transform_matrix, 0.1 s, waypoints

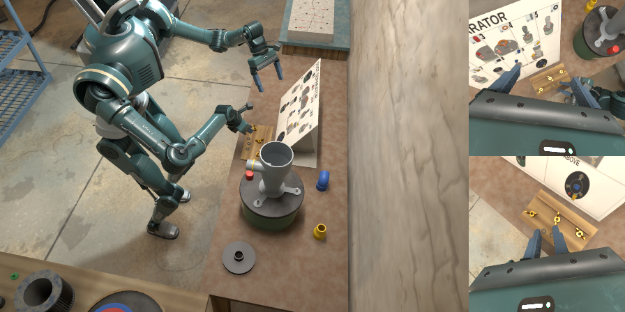R 481 52 108, 38 44 -81, 77 -64 0, 23. L 557 119 319, 42 -31 -85, -60 -80 0, 100. Base. Camera 639 -948 1198, -13 61 -78, 98 20 -1
right matrix: 0.520 0.767 0.376 0.481 0.625 -0.642 0.445 0.052 0.582 0.004 -0.813 0.108; gripper: 0.023
left matrix: 0.681 -0.600 0.421 0.557 -0.511 -0.800 -0.313 0.119 0.525 -0.002 -0.851 0.319; gripper: 0.100
base: 0.000 0.000 0.000

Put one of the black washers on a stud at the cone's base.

right matrix: 0.419 0.857 0.302 0.477 0.698 -0.516 0.497 0.072 0.581 0.003 -0.814 0.063
left matrix: 0.684 -0.593 0.426 0.556 -0.504 -0.805 -0.312 0.119 0.528 -0.002 -0.849 0.319
base: 0.000 0.000 0.001
